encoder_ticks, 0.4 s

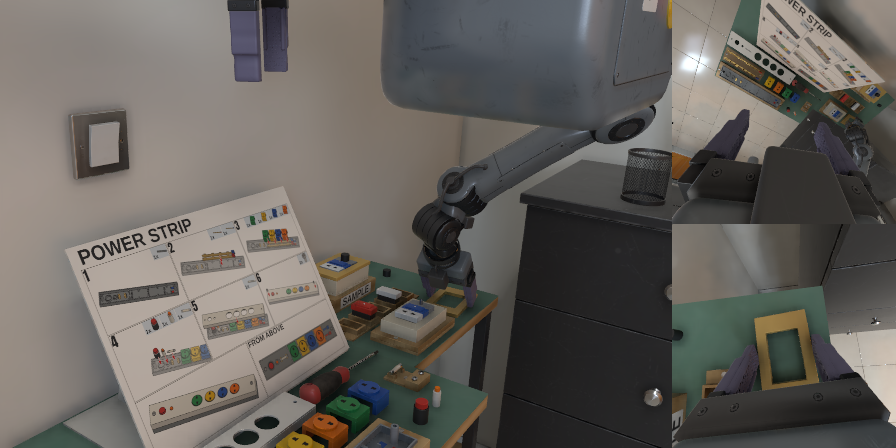R joints -7 56 -29 86 -33 -64 -27, 304 -565 20, 5 -56 -83, -100 -9 0, 75. L joints 130 13 -103 122 -62 32 -134, 323 -7 490, -2 -5 -100, 39 -92 3, 94. Torso joints 691. Base. Camera -194 589 549, 54 -79 -30, -82 -57 4
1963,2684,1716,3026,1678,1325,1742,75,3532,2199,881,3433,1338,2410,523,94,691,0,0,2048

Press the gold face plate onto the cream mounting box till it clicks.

1929,2695,1781,3079,1604,1301,1784,65,3532,2199,881,3433,1338,2410,523,94,691,0,0,2048
